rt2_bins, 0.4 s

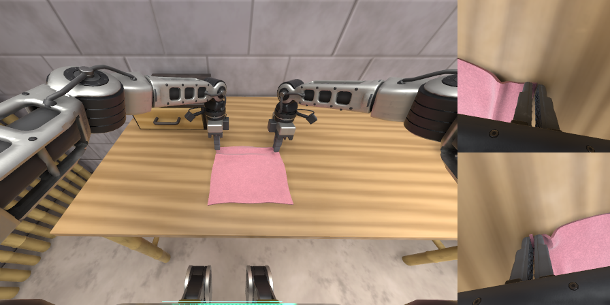R 521 -180 815, -13 1 -99, -99 -1 13, 5. L 531 45 816, -14 0 -99, 99 1 -14, 6. Base. Head 0 48. Camera 118 0 1234, 67 0 -74, 0 -100 0

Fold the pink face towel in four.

0 128 128 128 128 128 128 240 128 128 131 127 122 126 222 128 128 128 128 128
